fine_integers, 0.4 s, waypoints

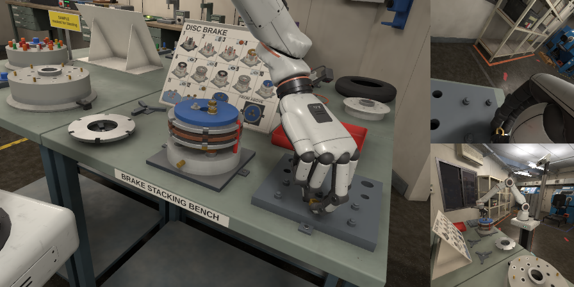R 405 -452 927, -5 -3 -100, -74 -66 6, 9, tips 21 51 176, 34 79 178, 9 83 178, -14 61 79, -31 59 72. Base. Camera -93 -377 1264, 86 22 -46, 28 -96 7
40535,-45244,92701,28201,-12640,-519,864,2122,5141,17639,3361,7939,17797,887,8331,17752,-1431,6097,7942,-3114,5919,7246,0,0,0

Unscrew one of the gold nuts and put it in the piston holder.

40539,-45249,92045,28204,-12642,-504,0,2085,5672,17533,3330,7820,17763,859,7877,17636,-1482,6079,7890,-3054,5915,7264,13,6,3
